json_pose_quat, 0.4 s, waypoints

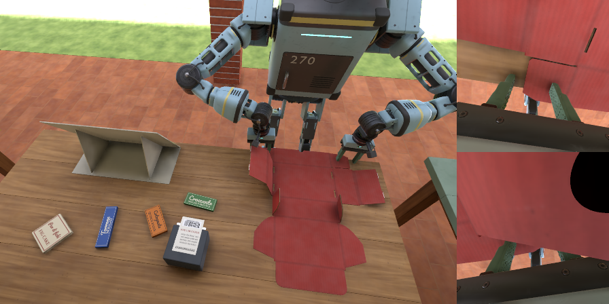R 335 -177 15, 5 7 -100, 2 -100 -7, 60. L 332 191 15, 5 -7 -100, 0 -100 7, 59. Base. Camera 1016 -225 867, -61 -8 -79, -13 99 0
{"right": {"position": [0.335, -0.177, 0.015], "rotation": [0.037, -0.999, -0.009, -0.027], "gripper": 0.060}, "left": {"position": [0.332, 0.191, 0.015], "rotation": [0.037, 0.999, 0.000, 0.027], "gripper": 0.059}, "base": [0.000, 0.000, 0.000]}

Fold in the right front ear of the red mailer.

{"right": {"position": [0.336, -0.169, 0.012], "rotation": [0.046, -0.999, -0.009, -0.026]}, "left": {"position": [0.332, 0.178, 0.012], "rotation": [0.047, 0.999, 0.005, 0.025], "gripper": 0.060}}
